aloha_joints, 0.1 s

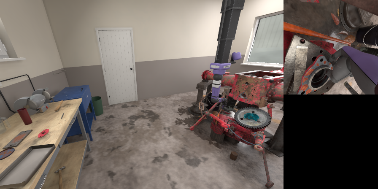R joints -20 2 79 23 -60 -93, 424 49 411, 30 -65 -69, 22 76 -62, 7, tips 19 35 121, 30 57 122, 1 57 120, -8 28 65, -17 31 57. Torso joints 41. Base. Camera -1438 -1174 1474, 24 90 -36, 96 -28 -5
[-0.353, 0.035, 1.386, 0.397, -1.050, -1.616, 0.08, 0.019, 0.035, 0.121, 0.030, 0.057, 0.122, 0.001, 0.057, 0.120, -0.008, 0.028, 0.065, -0.017, 0.031, 0.057, 0.041, 0.000, 0.000, 0.000]

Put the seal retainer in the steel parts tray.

[-0.378, 0.018, 1.478, 0.486, -1.120, -1.688, 0.00, 0.017, 0.072, 0.097, 0.020, 0.040, 0.115, 0.005, 0.042, 0.111, -0.008, 0.029, 0.063, -0.017, 0.031, 0.057, 0.041, 0.000, 0.000, 0.000]
